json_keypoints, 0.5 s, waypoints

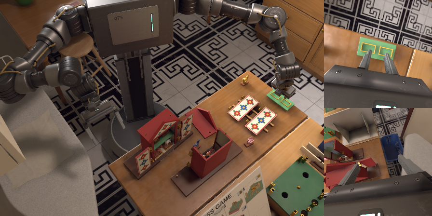R 542 -205 341, 67 24 -71, 34 -94 0, 110. L 396 704 84, -18 37 -91, 91 42 0, 36. Base. Camera 1151 -151 1314, -56 15 -82, 27 96 -1
{"right": {"points": [462.3, -234.4, 425.6, 519.9, -144.3, 340.8, 564.3, -266.5, 340.8]}, "left": {"points": [416.6, 659.6, 192.8, 420.9, 716.2, 83.5, 370.4, 692.7, 83.6]}, "base": [0.0, 0.0, 0.000]}

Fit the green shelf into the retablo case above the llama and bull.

{"right": {"points": [462.2, -234.3, 425.6, 519.8, -144.2, 340.9, 564.2, -266.3, 340.8]}, "left": {"points": [409.1, 671.3, 147.5, 413.6, 728.0, 38.2, 363.0, 704.6, 38.2]}}
